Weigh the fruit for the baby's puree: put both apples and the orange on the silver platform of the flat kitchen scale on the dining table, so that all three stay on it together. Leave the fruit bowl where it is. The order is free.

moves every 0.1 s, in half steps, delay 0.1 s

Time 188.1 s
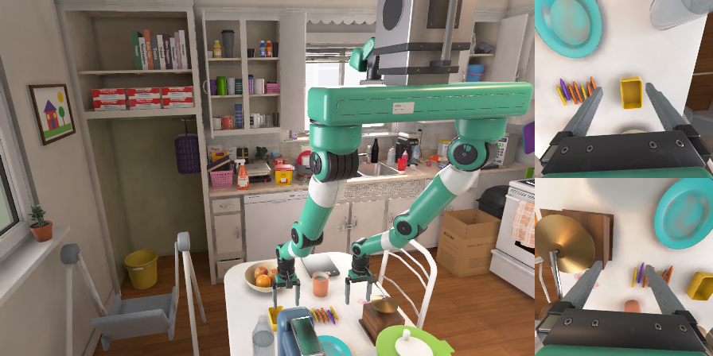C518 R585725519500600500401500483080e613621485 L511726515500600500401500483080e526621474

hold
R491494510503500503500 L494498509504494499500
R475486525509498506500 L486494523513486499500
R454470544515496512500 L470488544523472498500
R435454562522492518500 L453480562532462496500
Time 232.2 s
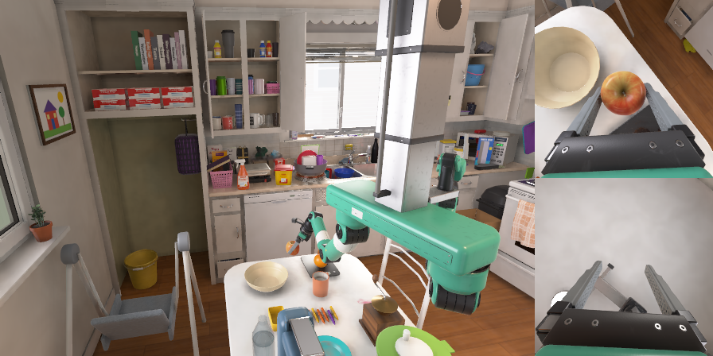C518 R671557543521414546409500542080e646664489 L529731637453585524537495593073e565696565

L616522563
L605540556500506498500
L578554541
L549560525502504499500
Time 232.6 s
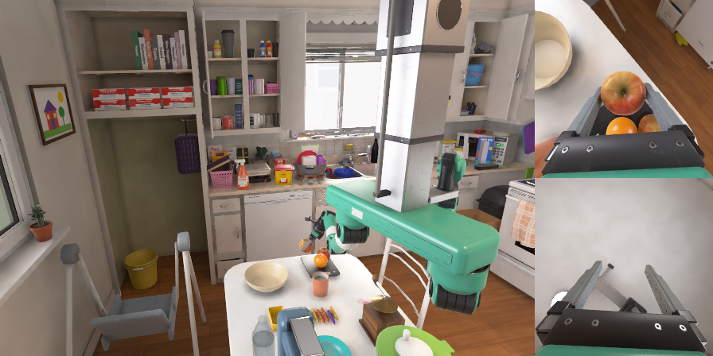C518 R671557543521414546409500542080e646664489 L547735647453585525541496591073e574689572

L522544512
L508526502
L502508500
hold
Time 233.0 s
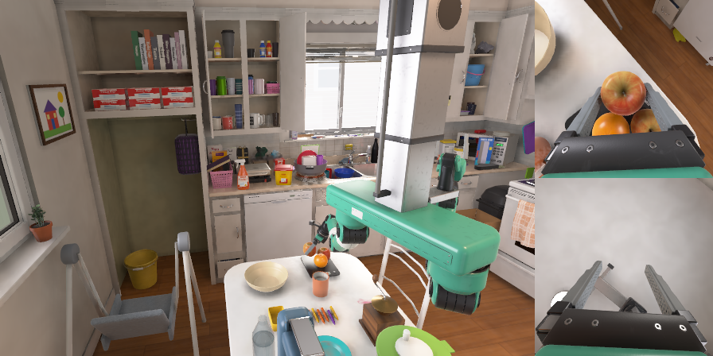C518 R671557543521414546409500542080e646664489 L552742649454585526542494591073e577687573

hold
hold
L500512500
L500526500
L500540498
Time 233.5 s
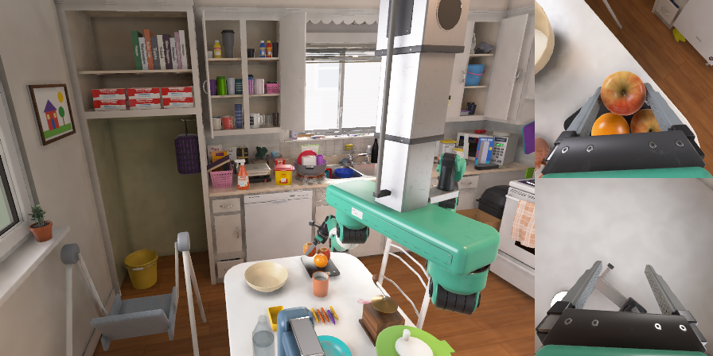C518 R671557543521414546409500542080e646664489 L552743649454585526542494591073e577687573

L500544498500502500500
L500540500
L500532500
L500522502
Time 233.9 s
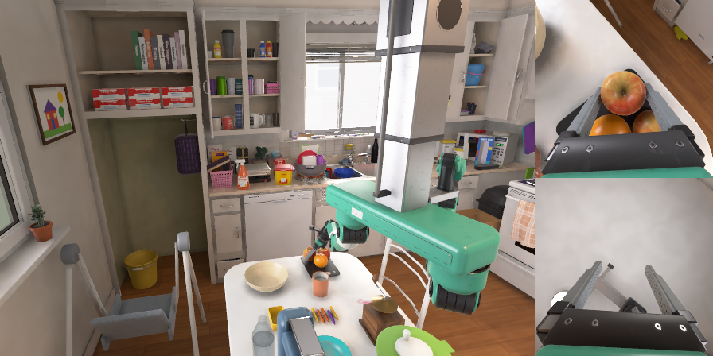C518 R671557543521414546409500542080e646664489 L552750649454585526542495590073e577687574

L500514500500500500510
hold
L500502500
L500502500
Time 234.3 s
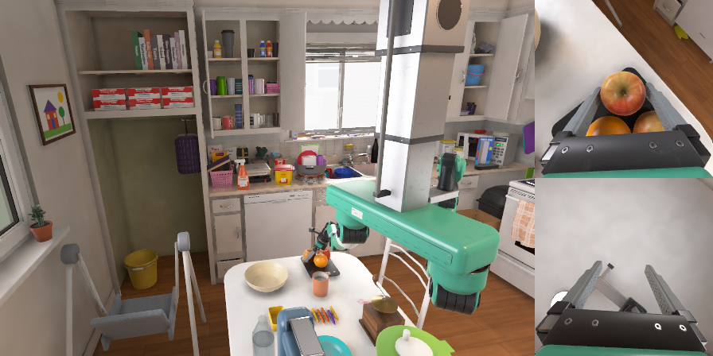C518 R671557543521414546409500542080e646664489 L552752649454585527542495590080e577686574

hold
hold
hold
L510482494
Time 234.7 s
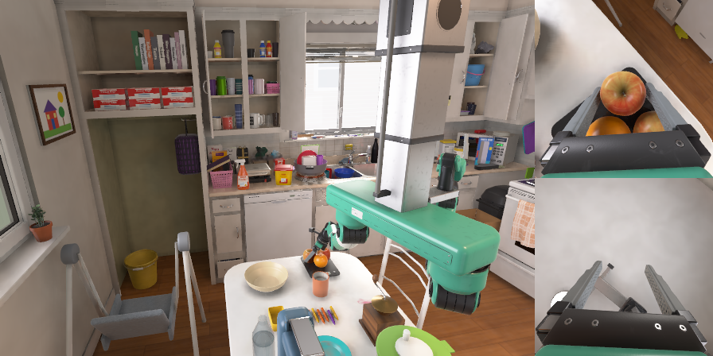C518 R671557543521414546409500542080e646664489 L552753649454585527542495590080e577686574

L521462489
L536434480
L546416473
L554404468
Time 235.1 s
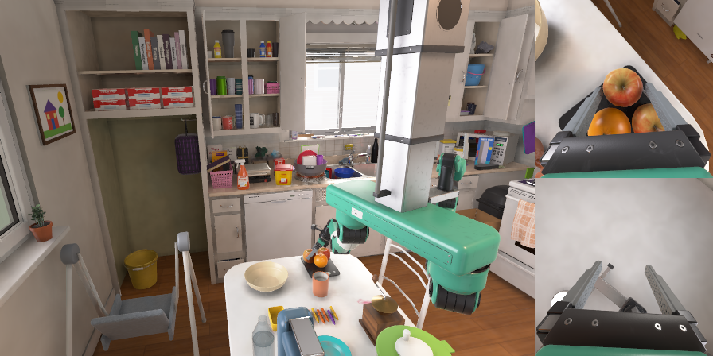C518 R671557543521414546409500542080e646664489 L556746647454585527543494590080e578689572

L554402466
L549414471
L537428476
L522454485
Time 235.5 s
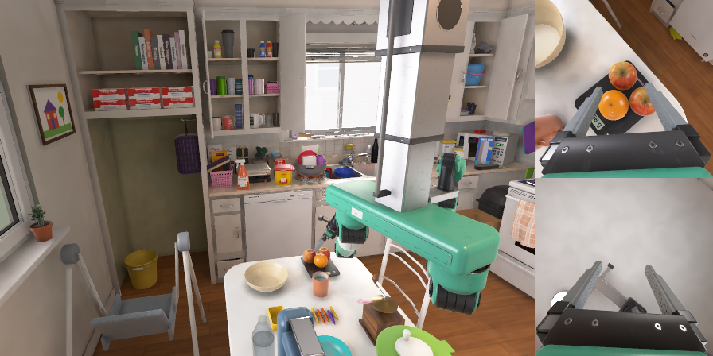C518 R671557543521414546409500542080e646664489 L564730642455585527543494590080e583692569

hold
hold
hold
hold
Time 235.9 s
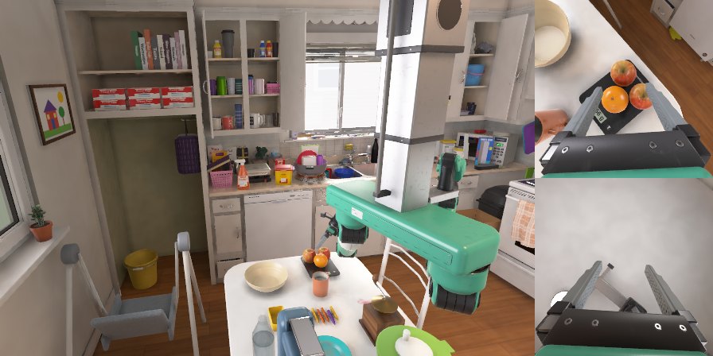C518 R671557543521414546409500542080e646664489 L566726641454585527543494590080e584691569

hold
hold
hold
hold
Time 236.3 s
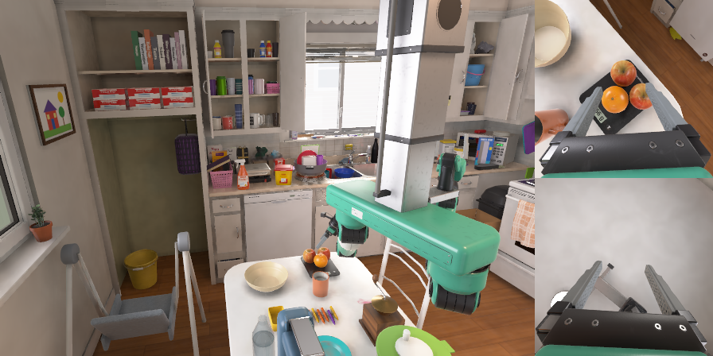C518 R671557543521414546409500542080e646664489 L566726641454585527542495590080e584691569

hold
hold
hold
hold
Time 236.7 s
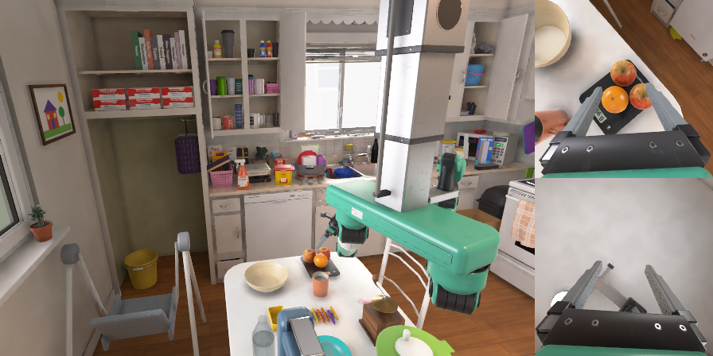C518 R671557543521414546409500542080e646664489 L566726641454585527542495590080e584691569

hold
hold
hold
L502500500
done
